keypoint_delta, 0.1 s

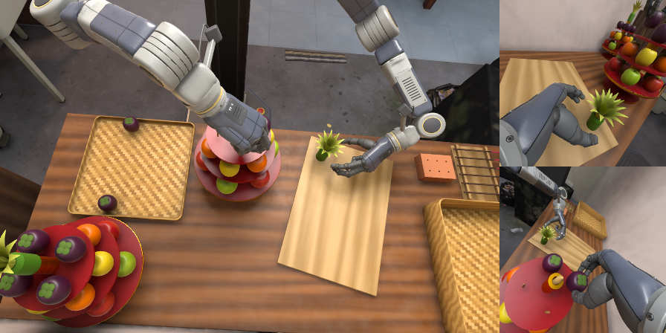R 16 511 262, 0 100 0, 95 0 -30, 37, tips 16 20 124, 24 73 125, 6 71 125, -10 43 55, -22 42 51. L 315 738 340, -73 61 30, 38 0 92, 78, tips 15 0 125, 24 -93 125, 6 -93 126, -10 -40 66, -21 -39 60. Base. Camera 809, 5 93 37, 100 -6 0

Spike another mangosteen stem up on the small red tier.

R500514499514500495486500505t502519496i499488497m500493498r500500500l501499501 L500500500501500504498500495t500500500i500500500m500500500r500500499l499500499
